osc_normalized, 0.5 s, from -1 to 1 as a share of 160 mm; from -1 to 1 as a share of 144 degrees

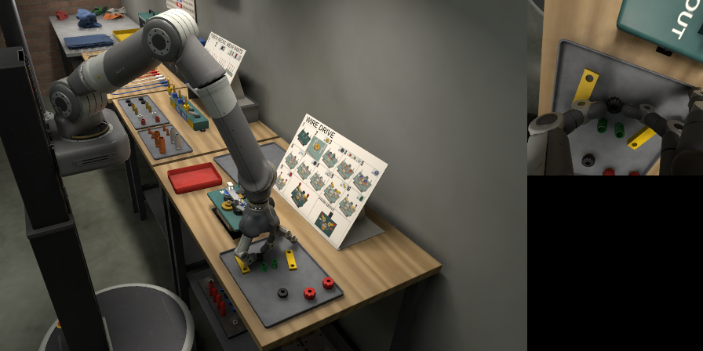R 421 -404 20, 2 0 -100, 96 29 2, 20, tips 0 -24 158, 30 118 162, 0 20 159, -30 118 162. Base. Camera -6 -1231 863, 40 75 -52, 89 -47 1

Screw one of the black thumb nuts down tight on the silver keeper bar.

[0.000, -0.001, 0.116, 0.000, 0.000, 0.000, 0.93, 0.000, 0.000, 0.000, 0.000, -0.076, 0.051, 0.000, 0.000, 0.000, 0.000, -0.075, 0.050, 0.000, 0.000, 0.000]
